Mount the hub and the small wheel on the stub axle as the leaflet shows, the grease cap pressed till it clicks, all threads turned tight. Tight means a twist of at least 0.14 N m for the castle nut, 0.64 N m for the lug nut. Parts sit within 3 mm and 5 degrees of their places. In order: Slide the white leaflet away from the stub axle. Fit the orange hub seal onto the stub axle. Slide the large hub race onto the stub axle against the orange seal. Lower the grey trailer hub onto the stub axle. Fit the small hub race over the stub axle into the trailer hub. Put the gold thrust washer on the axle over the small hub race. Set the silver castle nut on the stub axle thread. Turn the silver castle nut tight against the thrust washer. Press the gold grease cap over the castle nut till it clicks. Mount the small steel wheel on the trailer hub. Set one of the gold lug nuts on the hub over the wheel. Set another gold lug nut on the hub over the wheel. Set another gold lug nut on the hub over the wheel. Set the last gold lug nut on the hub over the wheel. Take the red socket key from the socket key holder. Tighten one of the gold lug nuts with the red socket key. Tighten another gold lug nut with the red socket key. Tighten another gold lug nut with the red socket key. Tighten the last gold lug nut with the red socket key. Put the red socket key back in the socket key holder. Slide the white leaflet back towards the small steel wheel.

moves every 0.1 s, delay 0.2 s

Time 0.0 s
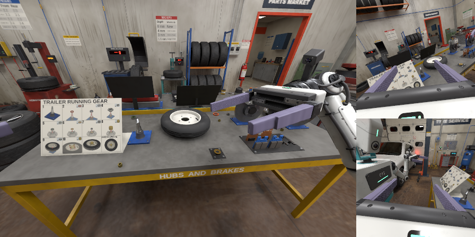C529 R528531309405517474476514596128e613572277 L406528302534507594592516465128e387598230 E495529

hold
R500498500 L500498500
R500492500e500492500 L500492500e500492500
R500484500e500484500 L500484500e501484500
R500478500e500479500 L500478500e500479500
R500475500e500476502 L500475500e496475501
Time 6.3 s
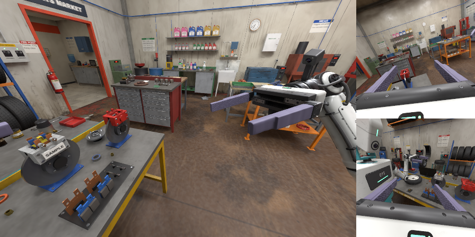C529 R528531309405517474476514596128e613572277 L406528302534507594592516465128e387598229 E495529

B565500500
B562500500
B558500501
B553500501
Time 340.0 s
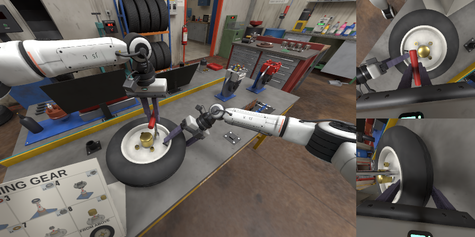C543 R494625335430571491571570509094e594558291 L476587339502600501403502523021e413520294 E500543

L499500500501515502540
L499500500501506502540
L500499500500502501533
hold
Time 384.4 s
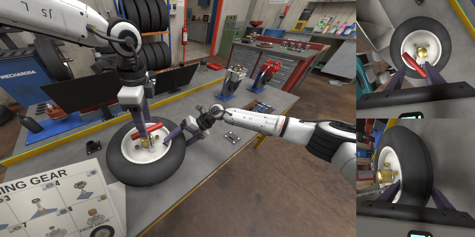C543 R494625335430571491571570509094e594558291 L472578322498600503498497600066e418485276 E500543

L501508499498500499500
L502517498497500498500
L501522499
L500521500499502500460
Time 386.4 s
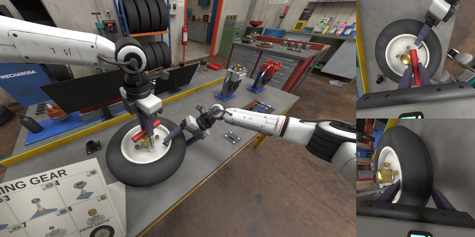C543 R494625335430571491571570509094e594558291 L472586322496600504562506422021e409505286 E500543

L500499500499551503500
L499499500499551503500
L499500500499550502500
L499500500499550503500e496506501
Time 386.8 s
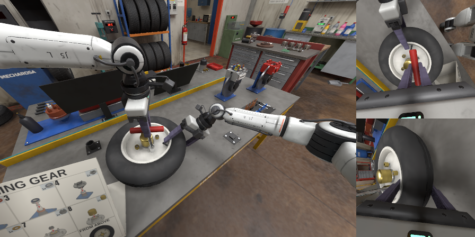C543 R494624335430571491571570509094e594558291 L473586322498600506499506400021e407507286 E500543

L499500500499551503500
L499500500499551503500
L499500500500551503500
L499500500500551503500e499504501
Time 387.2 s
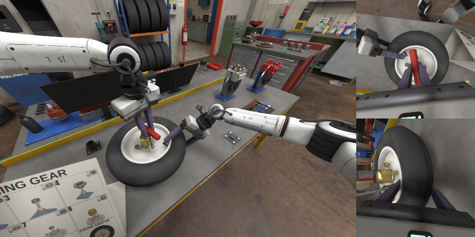C543 R494624335430571491571570509094e594558291 L473586322501600506429504429021e404511287 E500543

L499500500500550503500
L499500500500550503500
L499500500499551503500
L499500500499549503500e503504503
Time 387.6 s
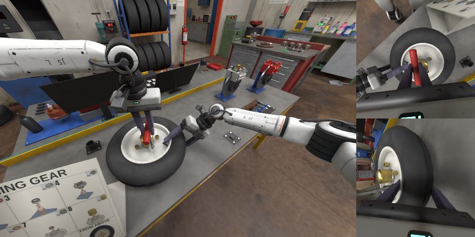C543 R494624335430571491571570509094e594558291 L473586322502600504400502508021e403516288 E500543

L500500500500539502500
L499500500500527502540
L499499500500515502540
L500499500500506501540
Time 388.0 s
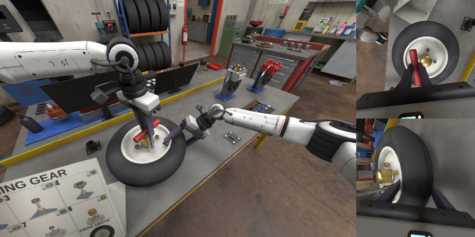C543 R494624335430571491571570509094e594558291 L473586322503600502420501560021e403518288 E500543

L500499500500502501539
hold
hold
hold
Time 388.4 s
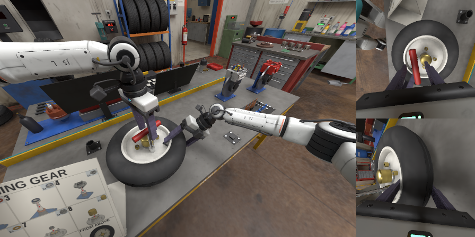C543 R494624335430571491571570509094e594558291 L473586322501600501426500568066e404518289 E500543

hold
L500485500501486500500
L500472500501471500500
L500479500500458500500e503484496
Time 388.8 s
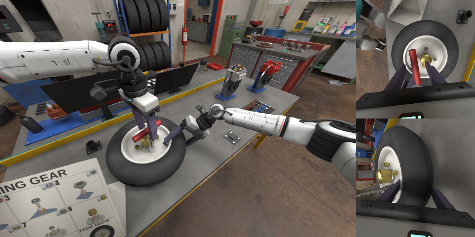C543 R494624335430571491571570509094e594558291 L473584322501600502421499561066e404517288 E500543

L500493500499449499500e503485496
L499500500500445499500
L499500500500444500500
L500500500500444500500
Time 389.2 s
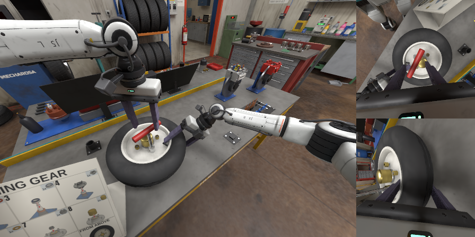C543 R494625335430571491571570509094e594558291 L472578322500600502400500503066e405511287 E500543

L500500500500444500500e505490498
L500500499500444500500
L500500500500444500500
L500500500500444499500e504490497
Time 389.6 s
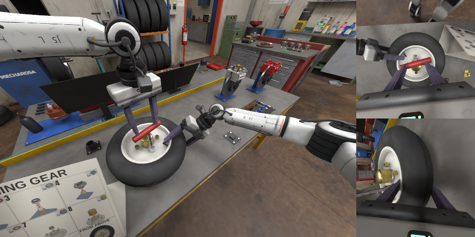C543 R494625335430571491571570509094e594558291 L472578322498600502432500426066e407507286 E500543

L500500500500444499500
L500500499500444500500
L500500499500444500500e505488495
L500500500500444500500
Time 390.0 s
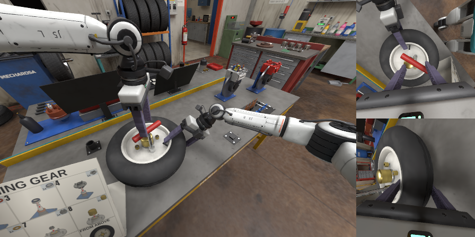C543 R494625335430571491571570509094e594558291 L472578321498600499511500401066e408503285 E500543

L500500500500444500500
L500500500500444500500e505487494
L501500500500444500500
L501499500500444500500
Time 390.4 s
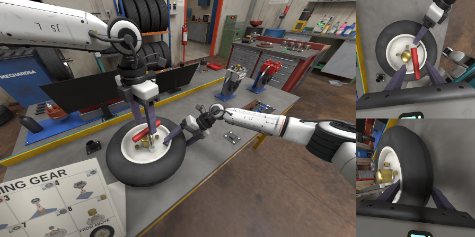C543 R494624335430571491571570509094e594558291 L472578321499600498583500444066e410498283 E500543

L500500500500444500500
L500500500500444500500e507485492
L501500500500444500500e505489493
L501500500500444500500e503493496
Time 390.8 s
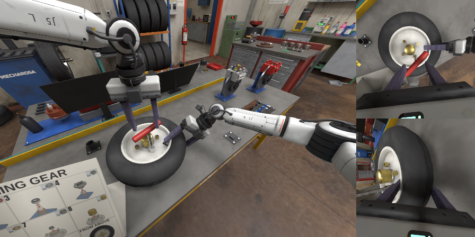C543 R494625335430571491571570509094e594558291 L472578321501600498593500536066e414491279 E500543

L500500500500444500500e499498498
L500500501500444500500e498500499
L499501500500446500500e499499499
L500500500500456500500
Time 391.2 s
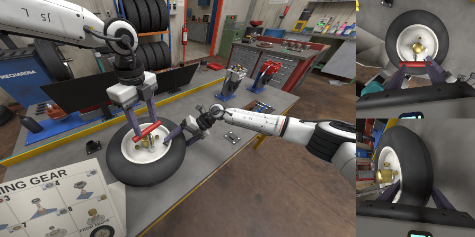C543 R494625335430571491571570509094e594558291 L473578321503600500534499594066e414490278 E500543

L500500500500469500500
L500500500500483500500
hold
hold
